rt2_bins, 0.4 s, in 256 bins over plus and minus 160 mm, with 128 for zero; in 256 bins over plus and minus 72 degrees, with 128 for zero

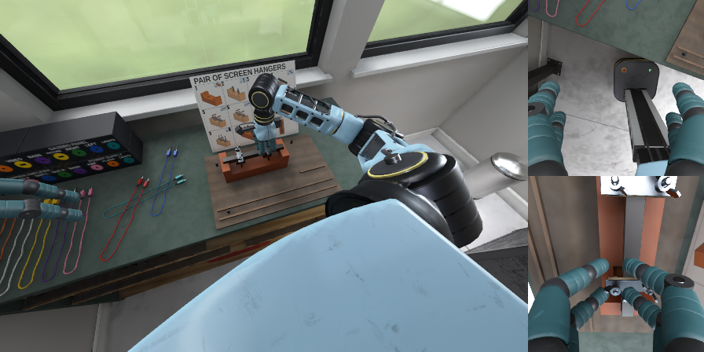R 445 -290 135, 0 0 -100, 95 -30 0, 14, tips 18 -15 131, 19 15 131, -19 15 132, -19 -16 132. L 361 199 379, 0 0 -100, 0 -100 0, 112, tips 19 66 131, 19 -66 131, -19 -66 131, -19 66 131. Base. Head -36 58. Camera 109 -41 628, 42 -31 -85, -59 -81 0

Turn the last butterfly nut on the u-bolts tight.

0 115 126 136 128 128 214 224 128 128 128 128 128 128 128 128 128 128 128 128 128 128 128 128 128 128 0 128 128 128 128 128 128 128 128 128 128 128 128 128 128 128 128 128
